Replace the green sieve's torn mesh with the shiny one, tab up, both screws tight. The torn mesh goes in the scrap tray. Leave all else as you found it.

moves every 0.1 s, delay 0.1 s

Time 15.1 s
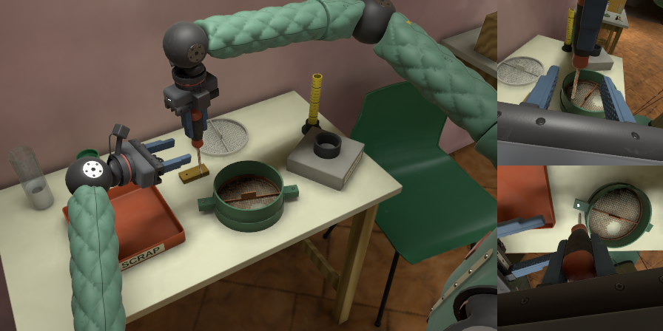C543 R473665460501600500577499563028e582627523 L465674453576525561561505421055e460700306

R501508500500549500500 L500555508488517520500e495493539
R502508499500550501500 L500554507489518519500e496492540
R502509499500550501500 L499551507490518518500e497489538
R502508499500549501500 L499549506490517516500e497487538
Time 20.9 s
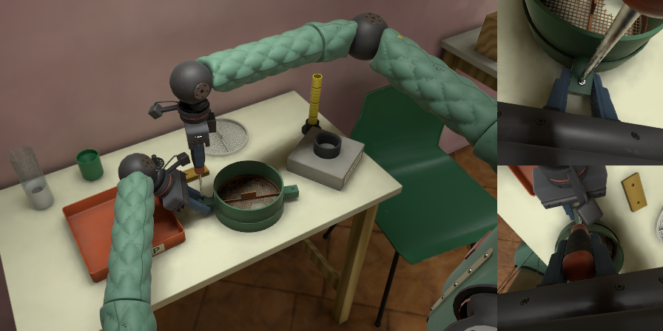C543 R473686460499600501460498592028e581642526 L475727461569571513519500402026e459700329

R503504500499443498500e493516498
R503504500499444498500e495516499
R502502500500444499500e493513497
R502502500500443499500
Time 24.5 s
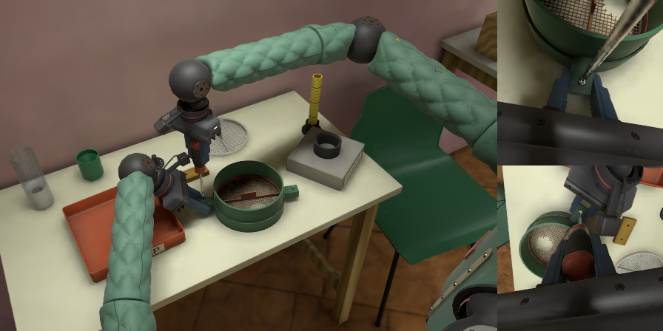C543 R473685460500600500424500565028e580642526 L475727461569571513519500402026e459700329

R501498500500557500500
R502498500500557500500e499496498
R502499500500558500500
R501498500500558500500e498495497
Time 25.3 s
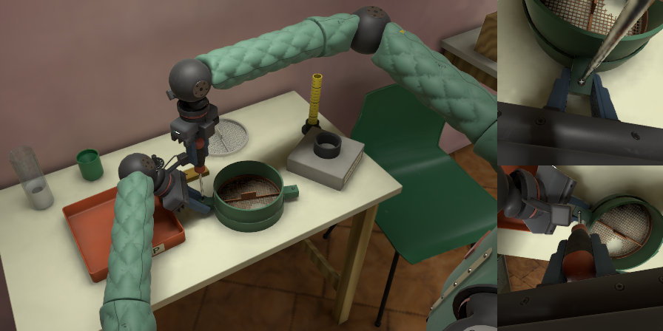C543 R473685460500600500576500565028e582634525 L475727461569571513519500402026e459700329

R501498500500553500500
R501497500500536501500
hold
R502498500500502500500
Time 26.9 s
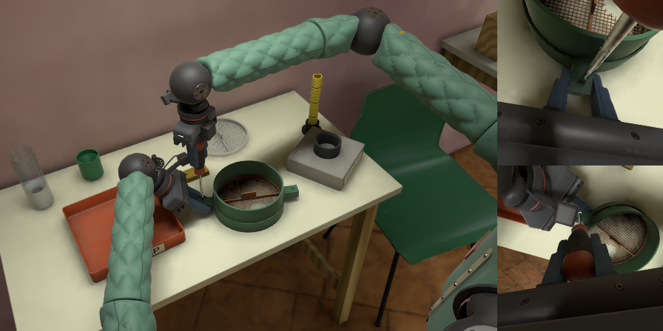C543 R473686460500600500526500596028e581639526 L475727461569571513519500402026e459700329

R502501500500443499500
R502501500500442499500e493515498
R502501500499442499500
R502501501499442499500e494513498
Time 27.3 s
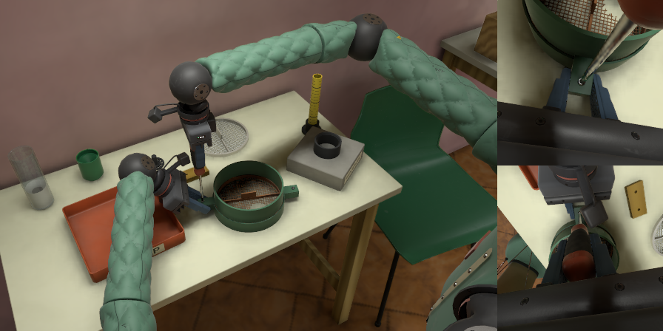C543 R473686460500600500458499591028e581641526 L475727461569571513519500402026e459700329

R502501500500442499500
R503501500500441499500
R502501500500443499500e494514498
R502501501500443499500
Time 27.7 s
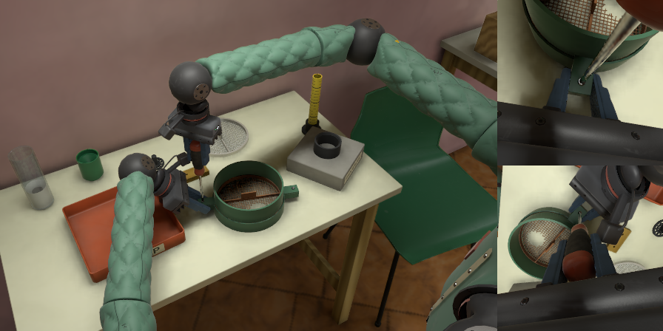C543 R473686460499600501405499531028e580645526 L475727461569571513519500402026e459700329

R502501500500442499500e494510497
R502501500500442499500
R502501500500443499500
R502501500500443499500e494511497
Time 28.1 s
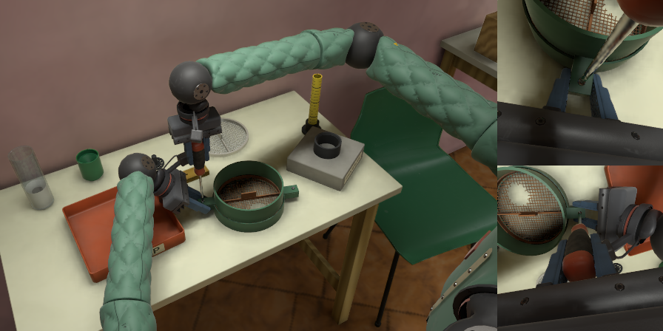C543 R473686460499600500412500453028e579647527 L475727461569571513519500402026e459700329

R502501501500443499500
R503501500500443499500e496509498
R502501500501442499500
R502501500501445499500
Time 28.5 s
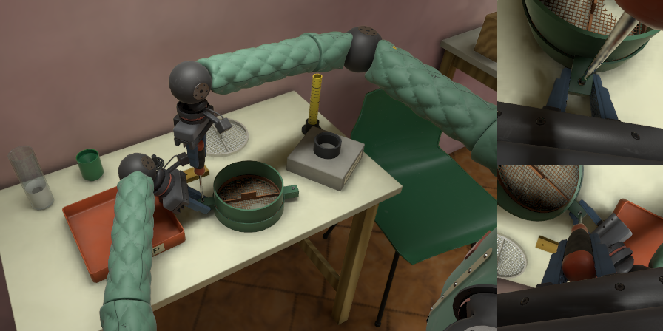C543 R473686460499600500472500404028e579650527 L475727461569571513519500402026e459700329

R502501501500465499500
R502501501500486500500
hold
hold
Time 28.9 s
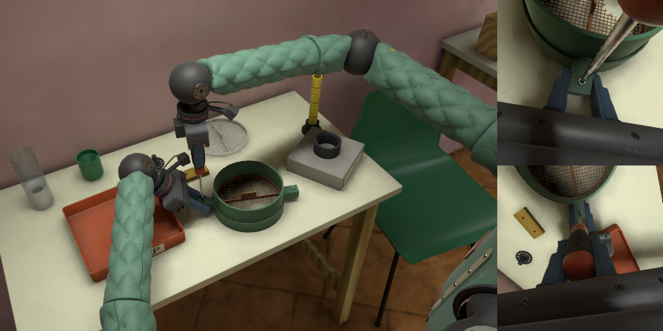C543 R473686460499600500523500403028e579652527 L475727461569571513519500402026e459700329

R502497500
R502493500501503499500e496496496
R502493501501522499500e496495496
R502495500500543500500e497496497
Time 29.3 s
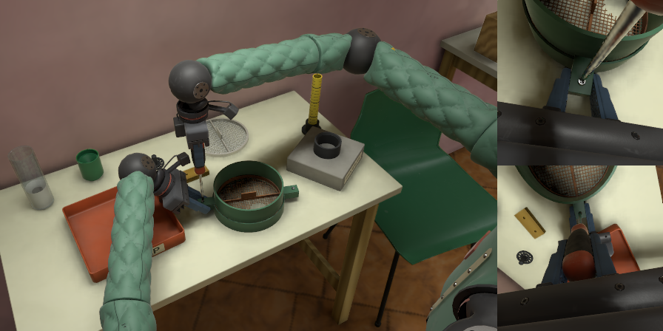C543 R473685460500600500520500402028e579651526 L475727461569571513519500402026e459700329

R502497500500555501500e499499499
R502497500500557500500
R502498501500557500500e496500497
R502499500500557500500
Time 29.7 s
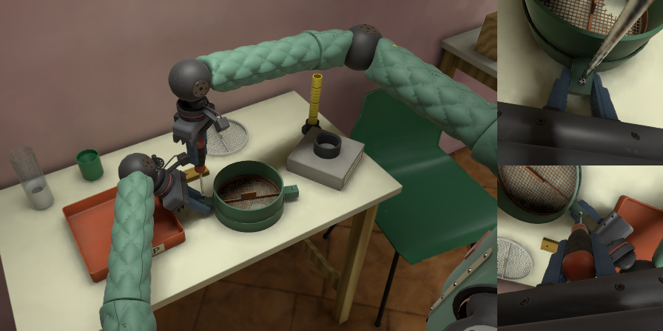C543 R473685460500600500439500421028e579648526 L475727461569571513519500402026e459700329

R502498500500558500500e497497497
R502498500500558500500
R501498501500557500500e497496497
R502499500500557500500
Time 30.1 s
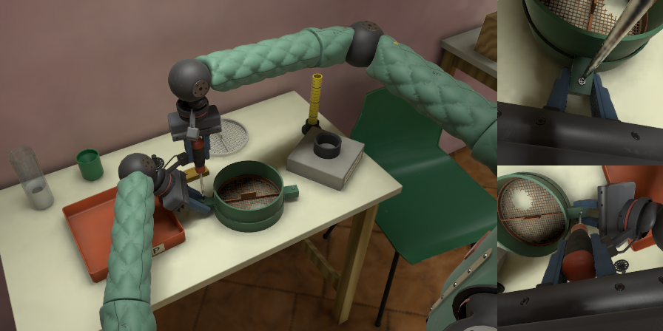C543 R473685460500600500402500480028e580646526 L475727461569571513519500402026e459700329

R502498500500558500500e497496497
R502498500500557500500
R501497500500558500500e496496496
R502499500500556500500
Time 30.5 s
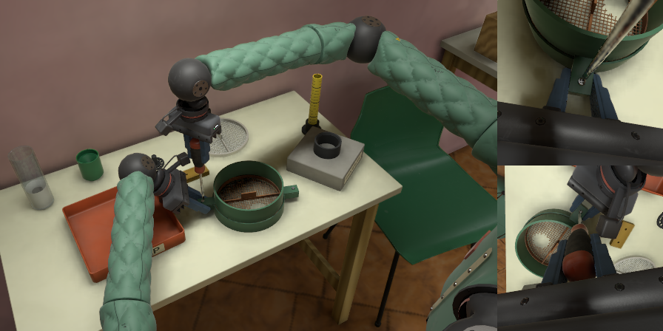C543 R473685460501600500418501557028e580642526 L475727461569571513519500402026e459700329

R502498500500558500500e498494497
R502498500500557500500
R501498500500556500500
R501498499500557500500e498495497
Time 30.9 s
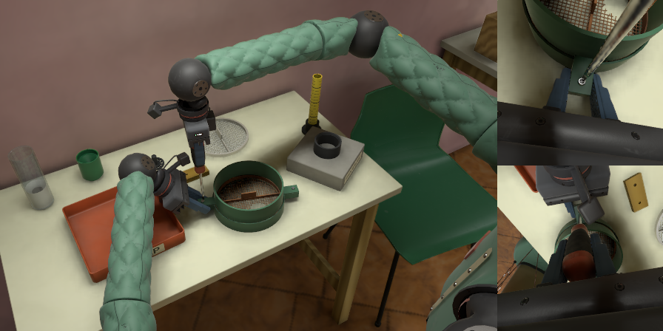C543 R473685460501600500485500599028e581639526 L475727461569571513519500402026e459700329

R501498500500557501500
R502497500500556500500
R502499500500557500500e497495496
R501498500500557500500
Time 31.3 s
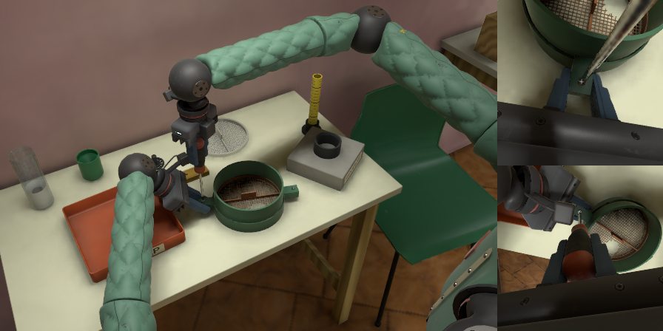C543 R473685460500600499562500579028e582635526 L475727461569571513519500402026e459700329

R501498500500556500500
R501499500500553500500e497495496
R501502500500535500500
R502505500500511501500
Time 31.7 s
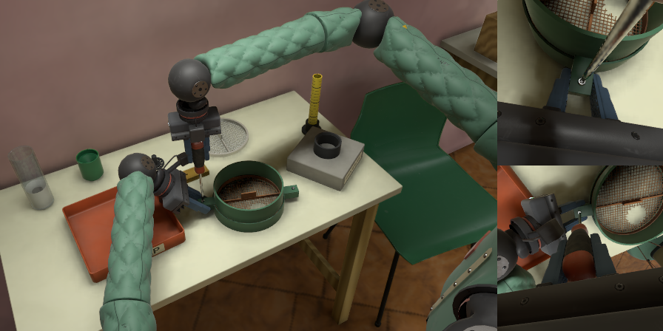C543 R473685460500600500599500515028e582631525 L475727461569571513519500402026e459700329

R502505500500480500500
R502502500500457500500e494516500
R502501500500445500500
R502501500500443500500e493518500
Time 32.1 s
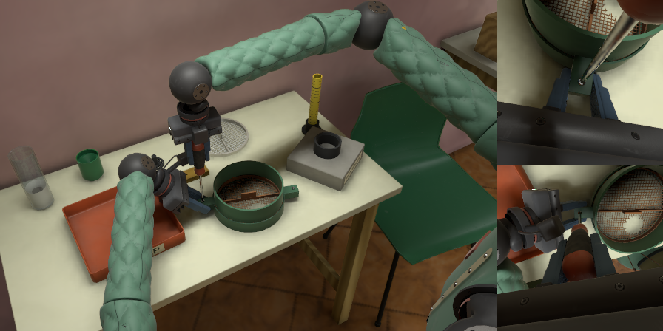C543 R473686460500600500588500547028e582632525 L475727460569571513519500402026e459700329

R502501501499442499500
R502501500499441499500e494517500
R502501500499441500500
R502501500500443500500e493517499
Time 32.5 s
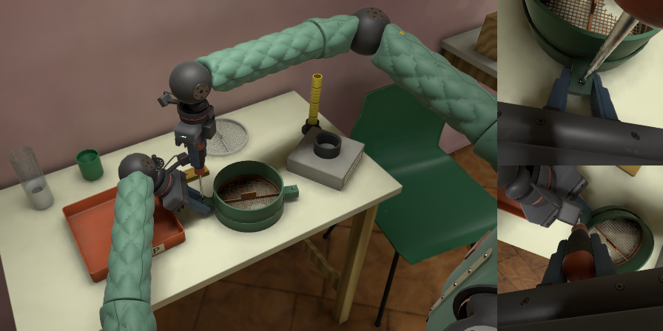C543 R473686460500600500527500596028e581636526 L475727460569571513519500402026e459700329

R502501500500442499500
R502501500500442499500e494516499
R502501500499442499500
R502501501499441499500e494513498
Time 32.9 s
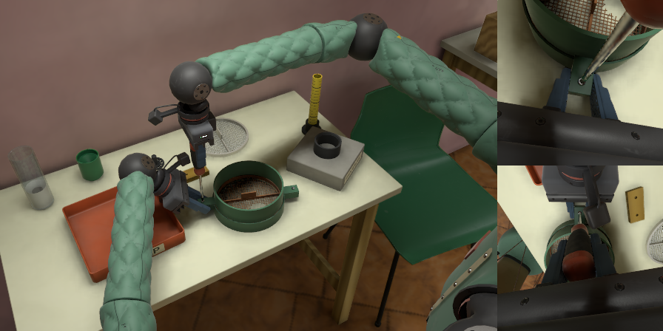C543 R473686460499600501449499586028e581641526 L475727460569571513519500402026e459700329

R502501500500442499500
R502501500500442499500
R502501500500443499500e494513498
R502501501500442499500
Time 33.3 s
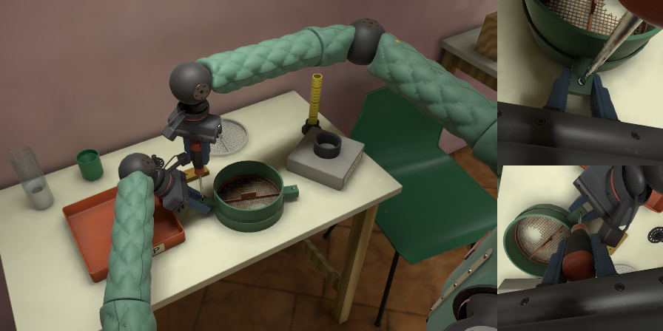C543 R473686460499600500401499512028e580645526 L475727461569571513519500402026e459700329

R502501500500442499500
R502501500500443499500e495512498
R502501500500443499500
R502501500500442499500
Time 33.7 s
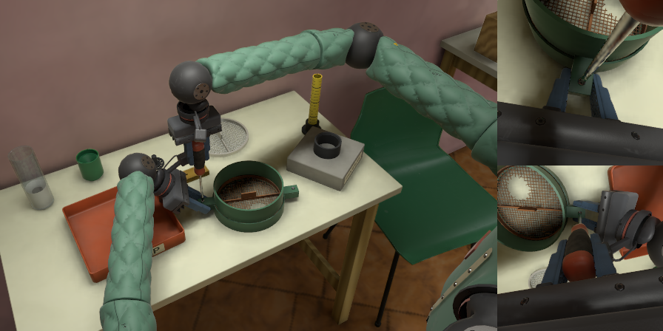C543 R473686460499600500416499446028e580647527 L475727461569571513519500402026e459700329

R502501500501441499500e494512497
R502501501500442499500
R502501501500441499500e495507497
R502501501501446499500
